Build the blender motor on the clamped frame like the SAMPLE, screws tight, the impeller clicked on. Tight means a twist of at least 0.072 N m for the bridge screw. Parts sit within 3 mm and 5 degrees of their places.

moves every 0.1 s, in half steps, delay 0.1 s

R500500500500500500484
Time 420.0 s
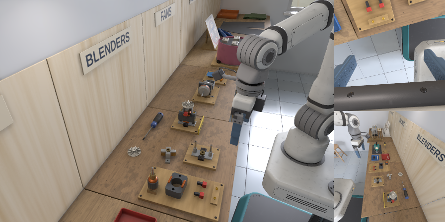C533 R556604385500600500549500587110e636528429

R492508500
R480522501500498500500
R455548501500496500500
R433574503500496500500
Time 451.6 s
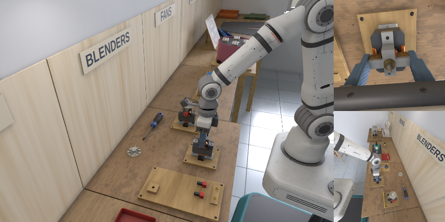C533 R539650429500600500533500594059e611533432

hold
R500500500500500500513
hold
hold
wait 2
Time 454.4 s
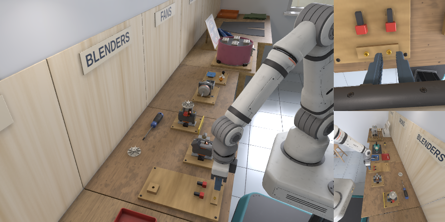C533 R547661384500600500532500595021e605537414

hold
R500502500
R502510500
R502520500
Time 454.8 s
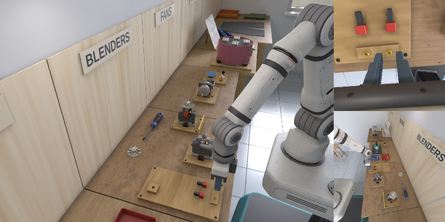C533 R547662384500600500532500595021e605537414

R501522498
R500518500
R500510500
hold
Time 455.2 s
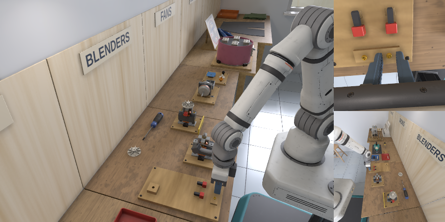C533 R547666384500600500532500595021e602538412

hold
R500498500500500502479
hold
R500500500500500500500
hold
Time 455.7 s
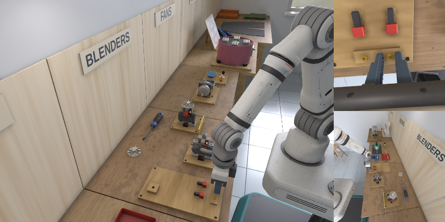C533 R547666384500600500532500595013e602538412

hold
hold
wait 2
R500484500
R501468504
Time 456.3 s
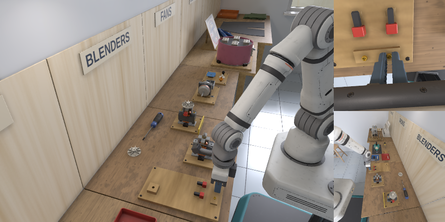C533 R547666384500600500532500595008e602538412

R501458520
R501456543
R500446574
R502436598
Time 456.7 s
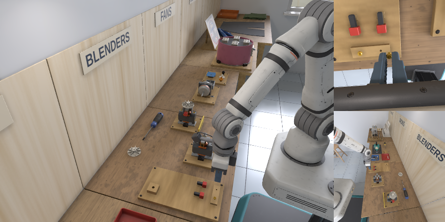C533 R547656390500600500532500595008e608535417

R501432611
R502434613
R501448609
R502464598
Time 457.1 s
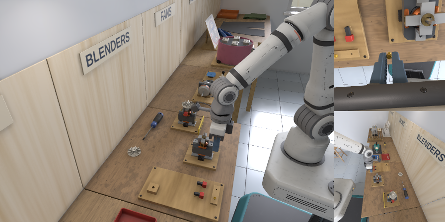C533 R547642414500600499532501595008e620530428

R500494566
R500516533
R499518511
hold
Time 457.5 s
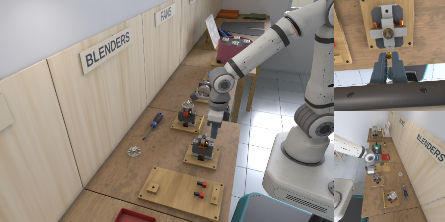C533 R547642426500600500532500595008e623529432

hold
R502500500
R500502500
R500508500
R498516500
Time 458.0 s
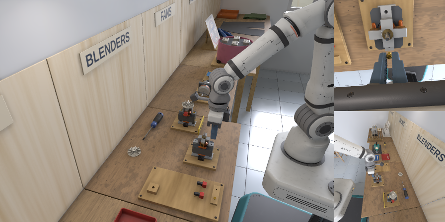C533 R547642426500600500532500595008e623530432

R498522500
R500526500
R502524501
R500518500
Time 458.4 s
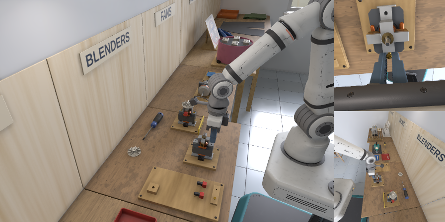C533 R547647426500600500532500595008e619530431

R500512500
R500510500
R500508500
R500508500
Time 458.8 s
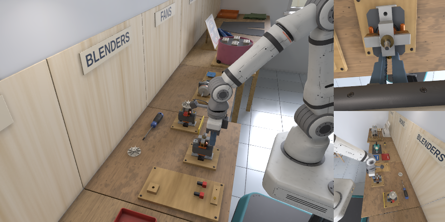C533 R547650426500600500532500595008e617531431

R500506500
hold
hold
R500502500500500500510
R500502500500500500508
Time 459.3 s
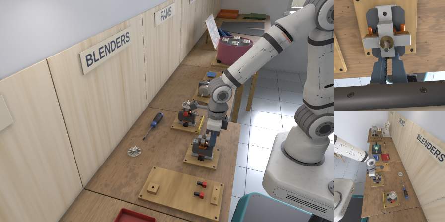C533 R547651426500600500532500595008e617531431

hold
hold
hold
hold
R499484496
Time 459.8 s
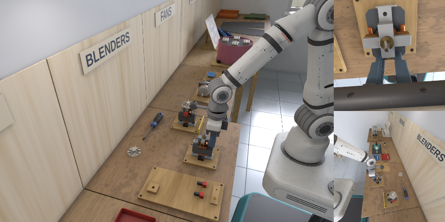C533 R547651426500600500532500595016e616531431

R497470488
R495472456
R490486420500500500505
R488508394
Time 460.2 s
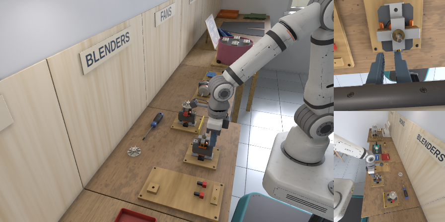C533 R547647419500600500532500595016e619530430

R486522382
R487532377
R488534379
R487538386
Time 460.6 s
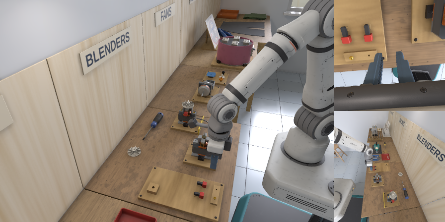C533 R544651394500600501532499595021e611533422

R488542398
R492540430
R495534464
R499518488
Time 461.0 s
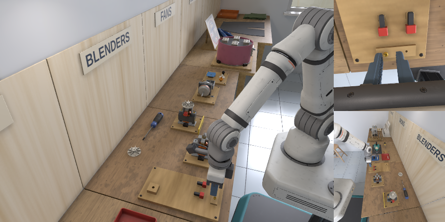C533 R542660376500600501532499595021e602539411

R499508496
R500500500
hold
hold
hold
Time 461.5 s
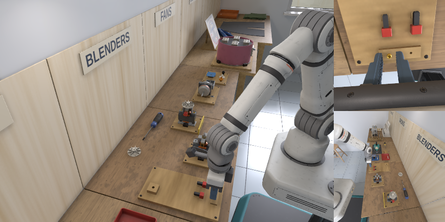C533 R542661375500600500532500595021e601540409

R502512500
R503522497
R501522498
R500516500
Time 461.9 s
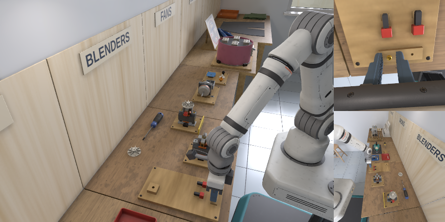C533 R542664375500600500532500595021e600541408

hold
R500502500
R500500500500500500479
hold
hold
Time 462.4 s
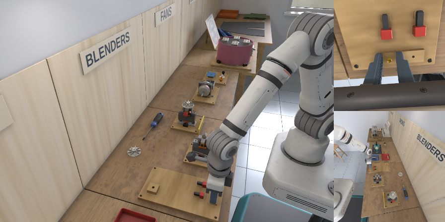C533 R542666375500600500532500595021e598541408

hold
hold
hold
hold
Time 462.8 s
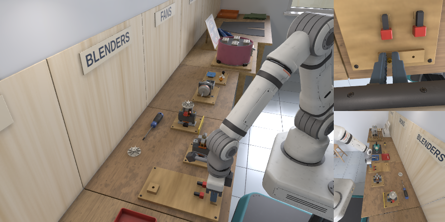C533 R542666375500600500532500595008e598542408

hold
R500484500
R500470502
R496462517
R489464538
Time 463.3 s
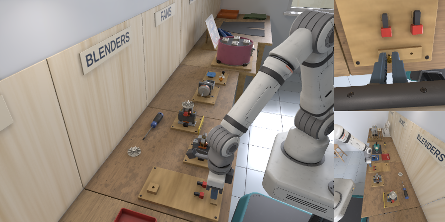C533 R542662375500600500532500595008e600540409

R480458569
R475452595
R472448610
R471450615
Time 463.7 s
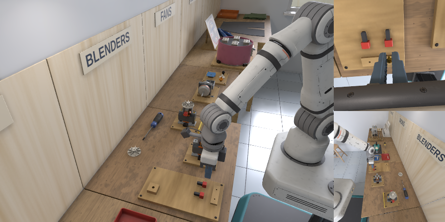C533 R538652392500600500532500595008e604537417

R469450615
R469450613
R469452613
R470460609
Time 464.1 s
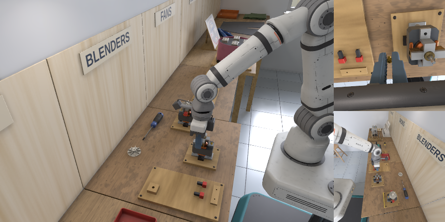C533 R531641416500600500532500595008e608534427

R477480586
R486502557
R493520529
R496530509
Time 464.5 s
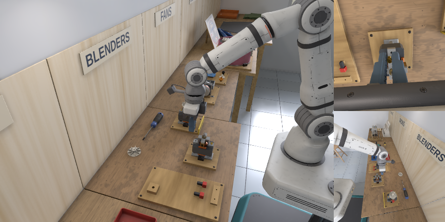C533 R527639432500600500532500595008e608534433

R500524500
hold
hold
hold
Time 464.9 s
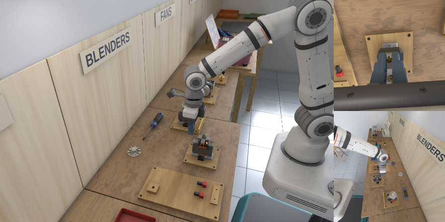C533 R527642433500600500532500595008e605535433

R510506498
R521514495
R521522493
R515526494
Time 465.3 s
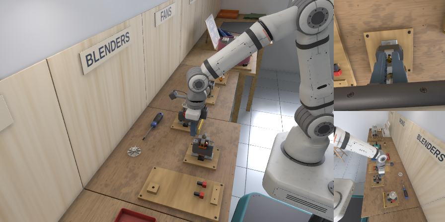C533 R530645432500600500532500595008e606534433

R508524498
R504516499
R500512500
R500510500
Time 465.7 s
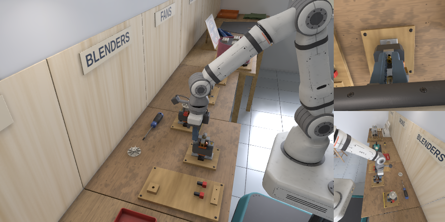C533 R531649431500600500532500595008e605535433

R500510500
R500510500
hold
hold
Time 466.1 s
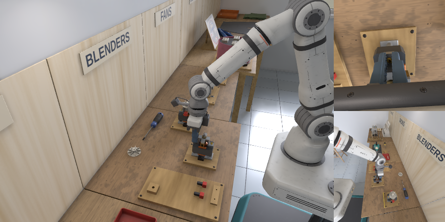C533 R531651431500600500532500595008e604535433

R500500502500500500510
R500500502500500500508
hold
hold
hold
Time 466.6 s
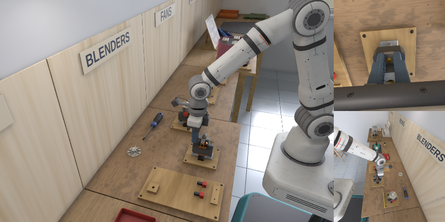C533 R531651432500600500532500595017e604535433

hold
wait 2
R498488500500498500500
R496476507500494500500
R485474531502480500500
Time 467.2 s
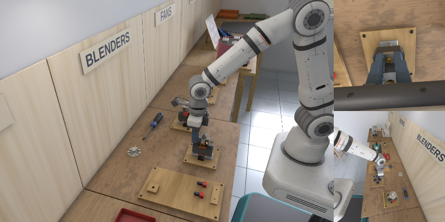C533 R531650432500600500532500595016e604535433

R469482555504462499529
R453490582506444499500
R441496600508430500500
R437500609511424501500
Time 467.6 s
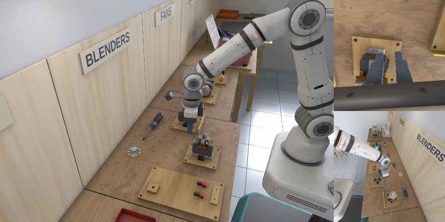C533 R525646443500600503506497600022e602536436

R433502612511422503500
R434502614510420506500
R433502612510420506500
R433502610508422506500
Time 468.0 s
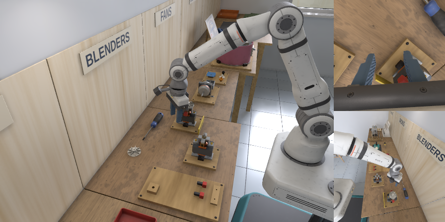C533 R511646466495600508451490586045e592542444

R435506603506426509500
R446512588506438509500
R459518566506452507500
R474534536503472503500
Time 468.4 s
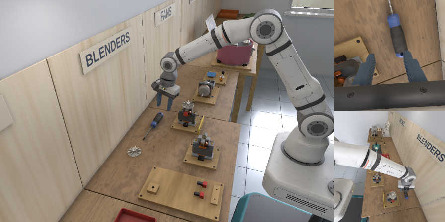C533 R498648488485599508415483549045e585549455

R489550515500488502500
R499550502
R500540500
R501524498
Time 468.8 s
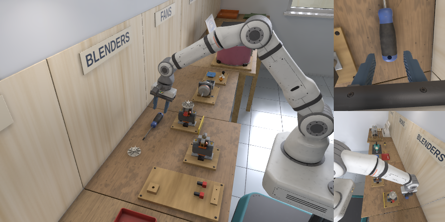C533 R494657493483598507409482537045e580554459

hold
hold
R500498500
R498502500
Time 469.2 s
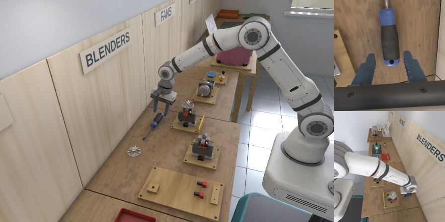C533 R495660493483598507409481537045e579555459

R496514501
R492528500
R490536501
R490536502
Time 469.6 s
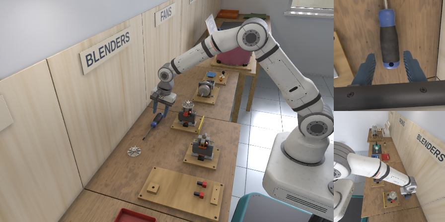C533 R494663493483598507409481537045e577557460

R494528501
R496518501
hold
R500502500
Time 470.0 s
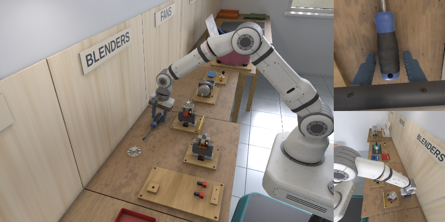C533 R492669494483598507409482537045e574560461

R500500500500500500460
R500500500500500500460
R500500500500500500460
R502500500500500500465
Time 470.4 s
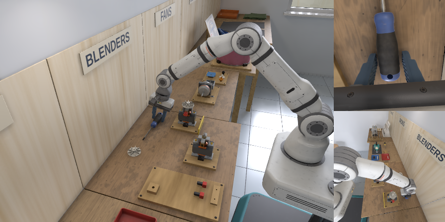C533 R492669494483598507409481537035e574560461

hold
hold
hold
hold
R500482500500500500506
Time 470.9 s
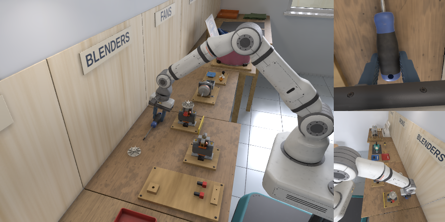C533 R492669494483598507409481537031e574560461

R500460500
R500424500
R500396500
R504380499502500500500
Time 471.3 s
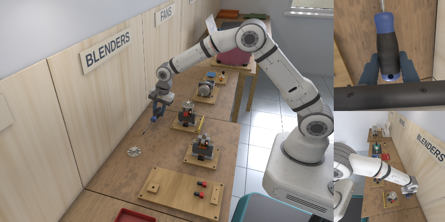C533 R492658494483598507409481537031e577557460

R516384496503500497500
R550406485514498490500
R586434474524498481500
R613460465531498478500
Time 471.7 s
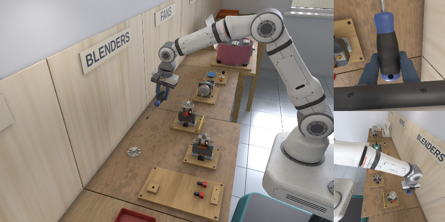C533 R499636492487598514408483535031e587547455

R623480465533498475500
R627490464535500475500
R627492464537500474500
R627494464537502474500
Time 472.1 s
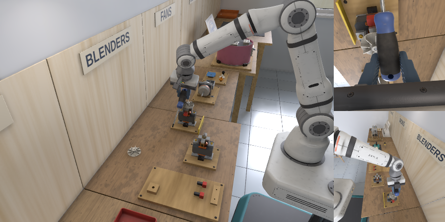C533 R525632484504592538406491531031e602537444

R625500464535502475500
R613522467531502478500
R592542473527502483500
R555550482516502490500
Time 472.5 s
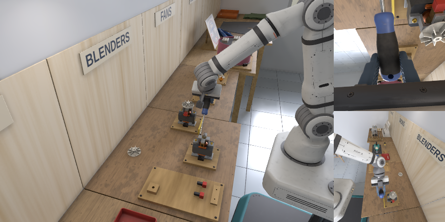C533 R550634477518578560405498531031e613532436

R522544490
R504526493
R498510490
R496504484500500500500
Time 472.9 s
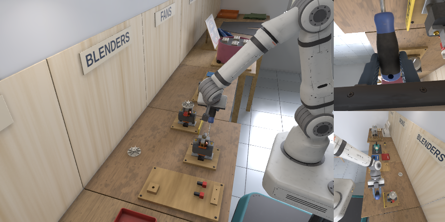C533 R555641474521575563405500532031e609533435

R494502485
R494496483494500501500
R493488479485500506506
R488482468476502510500
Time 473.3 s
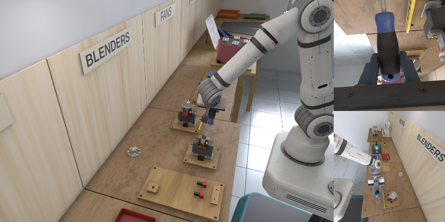C533 R554641472521575562405501532032e608534434

R483476459468502512506
R480474447462502514500
R478472438457502517500
R474476428455500518500
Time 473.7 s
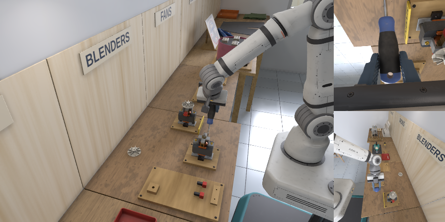C533 R551635463515589544405501532032e617531434

R473482426453500516500
R474490430456502515500
R477496436460502514500
R483502449468500512500
